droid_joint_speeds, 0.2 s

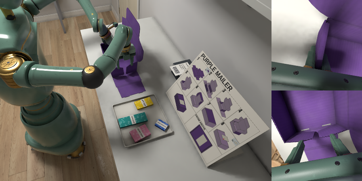R joints 103 29 -88 83 127 -111 -2, 579 -144 90, 0 3 -100, 100 4 0, 68. L joints 120 20 -125 101 86 -66 112, 592 99 26, 47 2 -88, 4 -100 0, 9. Torso joints 225. Base. Camera 393 -888 828, 20 59 -79, 95 -32 0

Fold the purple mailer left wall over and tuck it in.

[0.10, 0.16, -0.01, 0.14, 0.11, -0.03, 0.16, 0.38, 0.08, 0.03, 0.03, 0.06, 0.08, -0.05, -0.01, 1.00, 0.001, 0.000, 0.000, 0.00]
